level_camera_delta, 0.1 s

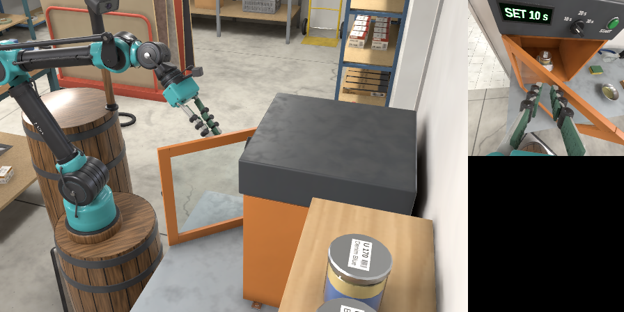R -65 626 1066, 60 69 -41, -57 1 -82, 20. Camera 1860, 0 55 83, 100 1 0

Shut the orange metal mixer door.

R522500454496499496501
